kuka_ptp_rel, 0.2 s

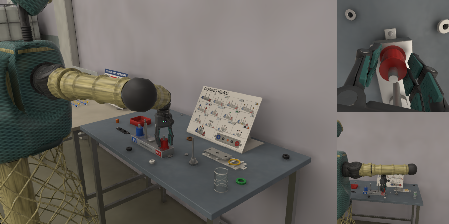R joints 113 84 49 130 -99 -75 163, 500 -427 72, -1 0 -100, -89 45 1, 49. Torso joints 727. Base. Camera -376 -1515 668, 61 73 -30, 76 -65 -4

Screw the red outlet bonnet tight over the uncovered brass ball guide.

PTP_REL {A1 0.09, A2 0.14, A3 -0.11, A4 0.00, A5 -0.09, A6 0.21, A7 -2.97}
